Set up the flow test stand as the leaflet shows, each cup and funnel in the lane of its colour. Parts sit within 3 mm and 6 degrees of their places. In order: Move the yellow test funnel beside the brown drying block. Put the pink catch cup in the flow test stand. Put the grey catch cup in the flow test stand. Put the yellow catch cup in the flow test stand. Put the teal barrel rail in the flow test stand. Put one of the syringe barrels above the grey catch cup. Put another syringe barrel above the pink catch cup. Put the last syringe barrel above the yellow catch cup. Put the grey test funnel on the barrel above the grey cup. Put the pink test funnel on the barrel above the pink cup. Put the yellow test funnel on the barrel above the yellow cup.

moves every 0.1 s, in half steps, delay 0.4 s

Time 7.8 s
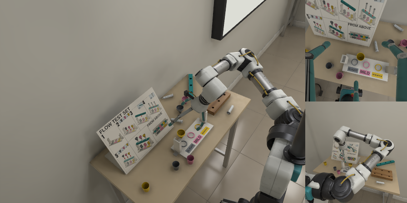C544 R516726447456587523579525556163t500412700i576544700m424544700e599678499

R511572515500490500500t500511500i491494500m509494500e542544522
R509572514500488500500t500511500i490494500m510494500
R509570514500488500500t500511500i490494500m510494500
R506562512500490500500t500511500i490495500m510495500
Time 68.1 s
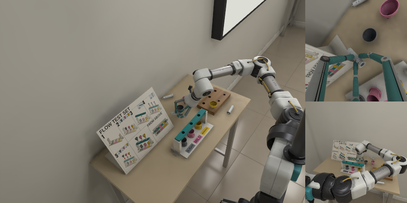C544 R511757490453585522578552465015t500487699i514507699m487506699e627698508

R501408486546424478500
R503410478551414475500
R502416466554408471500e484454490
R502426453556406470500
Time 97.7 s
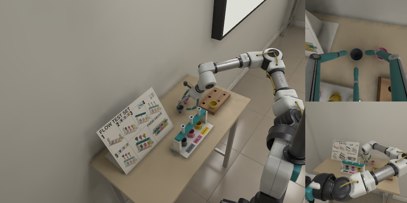C544 R519761508455586526581526553061t500463699i532518700m468518700e638687507

hold
hold
hold
hold
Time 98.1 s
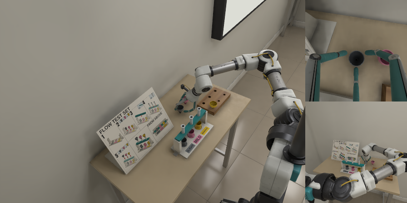C544 R515769510456586526581526553061t500463699i532518700m468518700e633689507

Rt500505500i495497500m505497500
hold
Rt500505500i495497500
Rt500505500i495497500m505497500
Rt500505500i495497500m505497500
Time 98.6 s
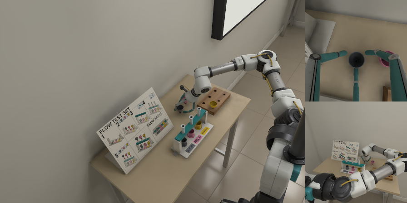C544 R515770510455586526581526553061t500463699i532518700m468518700e632689507

Rt500505500i495497500m505497500
Rt500501500i498499499m502499499
Ri497499499m503499499
R501490496
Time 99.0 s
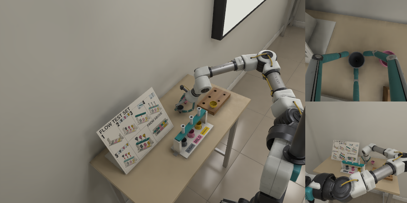C544 R515770510455586526581526553048t500470699i526515700m474515700e632689507

R501474496
R501448496e505480495
R500422498
R499396496500500498500t500502499
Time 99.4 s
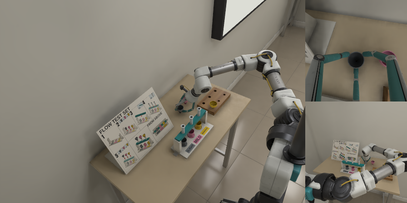C544 R515770510455586526581526553043t500472700i524514700m476514700e632689507

R500372490500498498500m502499499
R499362467500494498500
R500366434500490500500t500501500
R499382403500488500500e493450486
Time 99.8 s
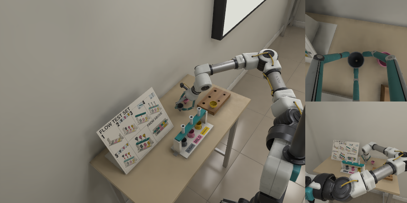C544 R515764510455586526581526553043t500471700i524514700m476514700e633687507

R498402379500486500500i498498499
R498418364500484498500
R498432354500484498500
R499440350500484498500
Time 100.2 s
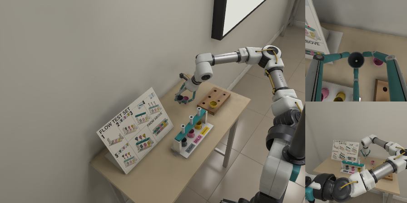C544 R514743507455586525579526555043t500472699i524514700m476514699e634680505

R499446348498484500500i498499500e460452479
R499450350498484500500e457448474
R500456354498484500500
R499466367500488500500
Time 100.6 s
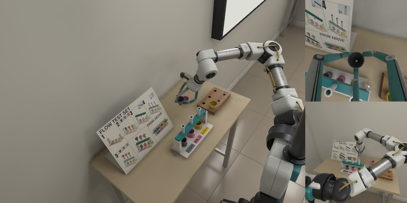C544 R514729486453586521575525562043t500472699i524513699m476514699e630671502

R499478385500490500500
R499494412
R500512445500494500500i497499499
R500520471
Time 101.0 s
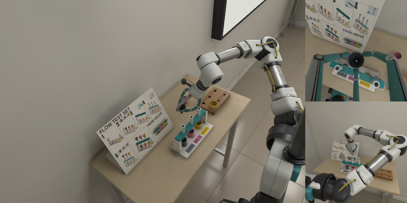C544 R514721462452586517569525568043t500472699i524514700m476514699e622662498

hold
R501506496i498499500m502499500
hold
hold
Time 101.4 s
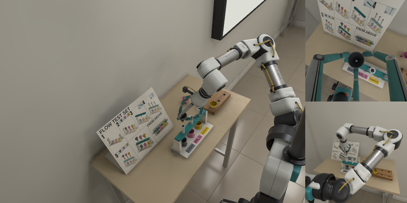C544 R513719446451586515566525571043t500472699i524514700m476514699e614657494

R502508500494500501500
R503518503489500502500
R505522503e519522515
R504520501
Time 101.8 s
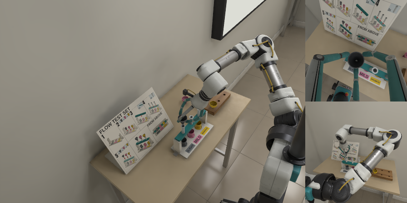C544 R513721445451586514565525572043t500472699i524514700m476514699e614658494

R501518496
R499518494
R499520496
R501520496
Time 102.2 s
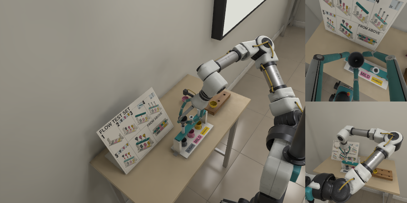C544 R514724445451586511565529570043t500472699i524514700m476514699e616660496

hold
R500506498
hold
R500500498
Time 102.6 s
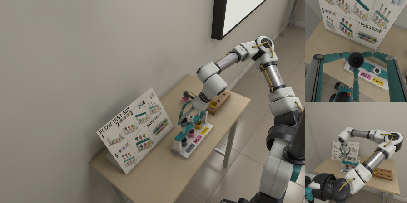C544 R514727445450586510565529570043t500472699i524514700m476514699e616661496

hold
hold
R501498496
Rt500501500
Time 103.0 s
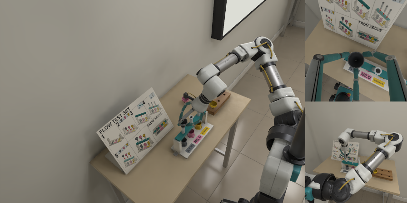C544 R514729445450586510565529570043t500472699i524514700m476514699e615662497

Ri499500500m501500500
R501500496t500499500i501500500m499500500
R501498496t500498500i501501500m499501500
Rt500497500i502501500m498501500
R501494496t500497500i504502500m497502500
R503492497t500494500i507504500m494504500
R510480494
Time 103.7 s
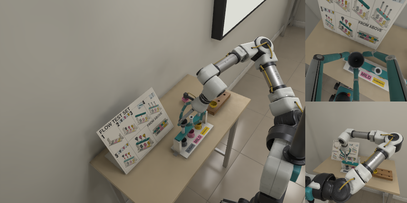C544 R514729445450586510565529570045t500471699i525514700m475514700e615662497

R518462492
R525434491500502500500
R527416498500504500500t500499500m499500500
R526432541500508498500e551496503
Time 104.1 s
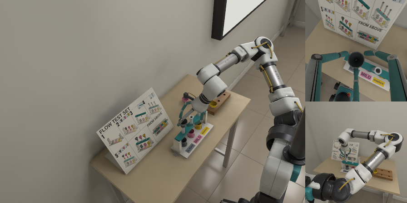C544 R514729445450586510565529570056t500465699i530517700m470517700e615662497

R525466588501514496500e564520516
R524504628501520496500e576544527
R527526645501524496500e575554529
R526538649501528496500
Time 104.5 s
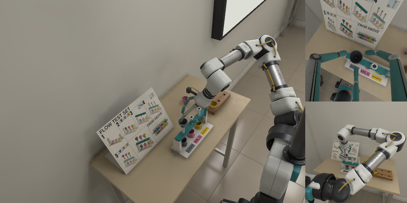C544 R518719445450586511566529569061t500463699i532518700m468518700e619660496

R526542647503530497500
R525546645505532497500
R525550643504532499500
R525552643504534499500e546546512
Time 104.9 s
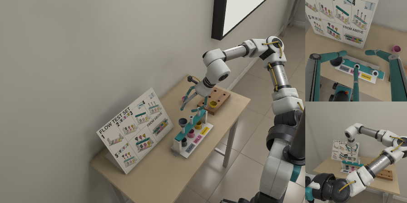C544 R522719466454587516573528562061t500463699i532518700m468518700e629664499

R526556641504534499500e541540509
R524560641506532499500e535538508
R521568634506528501500e531544509
R520584613506526501500e523544509
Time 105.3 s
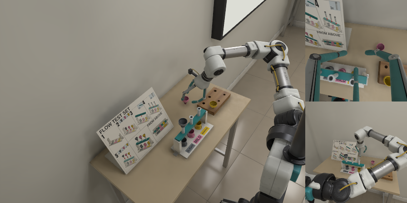C544 R526727490458588524583526549061t500463699i532518700m468518700e638672503

R516598586506522501500e516544510
R509602553506518501500e506532508
R500596529503512503500
R493576515
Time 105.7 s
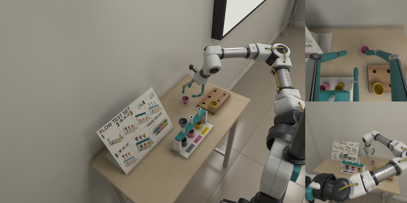C544 R530737514463587533591525534061t500463699i532518700m468518700e643679504

R490556510
R490532506
hold
hold
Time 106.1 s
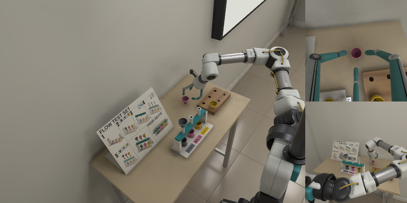C544 R531754524466586538593525525061t500463699i532518700m468518700e644684505

hold
R492518506
R484538517
R479550522
